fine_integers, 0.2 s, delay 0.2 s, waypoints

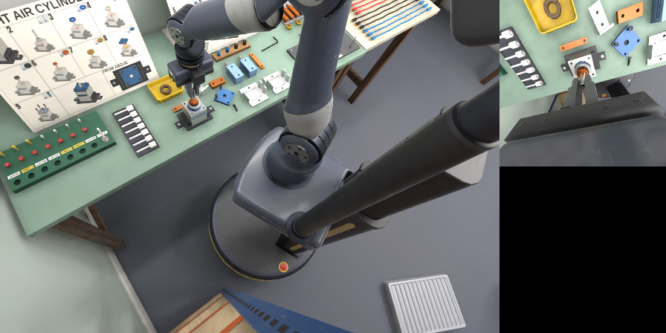R 413 -5 940, 1 0 -100, -40 -92 0, 11. Base. Camera 76 396 1608, 10 -40 -91, -85 -52 13
41294,-470,94004,-30749,6344,-107,1078,0,0,0

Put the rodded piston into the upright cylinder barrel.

41284,-493,93113,-30767,6311,37,1,-2,3,-2
